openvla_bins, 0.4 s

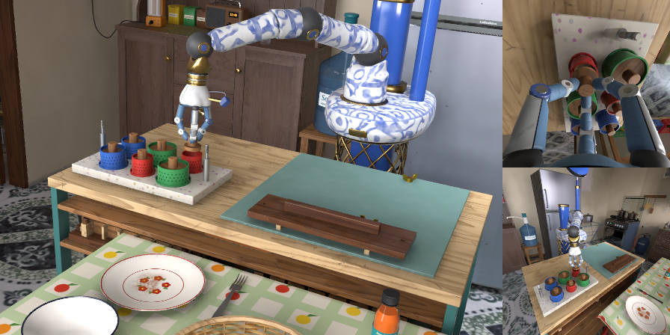R -165 -86 1711, -11 95 29, -79 9 -61, 21, tips 0 -20 146, 17 9 146, -14 7 146. Base. Camera 698, 6 -92 -38

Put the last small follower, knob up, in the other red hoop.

128 130 129 128 128 129 10 128 129 127 127 128 128 128 128 128 128 128 128
